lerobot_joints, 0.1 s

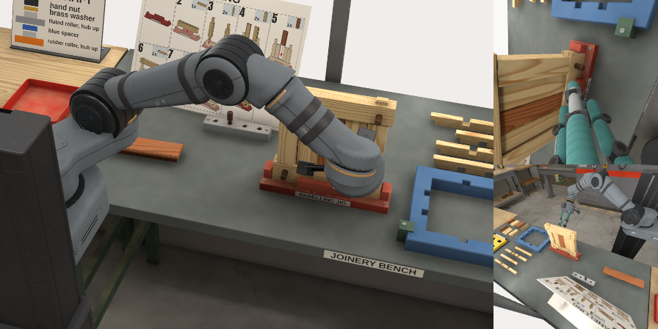R joints 30 71 52 72 -108 -87 121, 318 -535 950, 71 -1 -70, -43 -79 -43, 30. Torso joints 732. Base. Camera -828 -593 1914, 74 18 -64, 26 -97 3
{"j1.pos": 30.3, "j2.pos": 70.7, "j3.pos": 52.0, "j4.pos": 72.0, "j5.pos": -107.5, "j6.pos": -87.2, "j7.pos": 120.8, "grip.pos": 23, "t1.pos": 732.4, "forward.pos": 0.0, "left.pos": 0.0, "turn_left.pos": 0.0}

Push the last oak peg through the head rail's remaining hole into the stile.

{"j1.pos": 29.9, "j2.pos": 72.9, "j3.pos": 43.8, "j4.pos": 77.8, "j5.pos": -107.4, "j6.pos": -91.5, "j7.pos": 130.5, "grip.pos": 23, "t1.pos": 733.1, "forward.pos": -0.1, "left.pos": 0.2, "turn_left.pos": 0.0}
